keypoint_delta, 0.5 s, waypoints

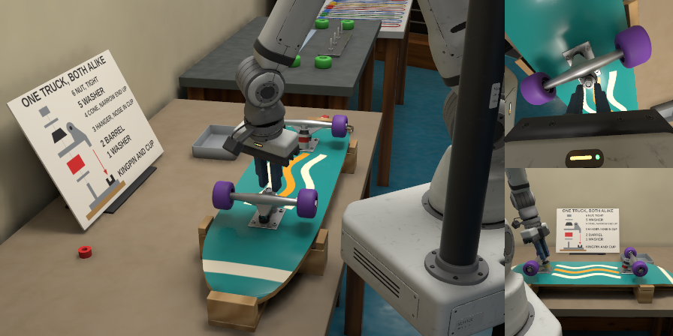R 19 525 1050, 6 97 25, -83 -8 55, 18. Base. Camera 1489, -1 43 90, 100 3 0

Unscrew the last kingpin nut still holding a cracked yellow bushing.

R503507497477504485520493515 B500500500
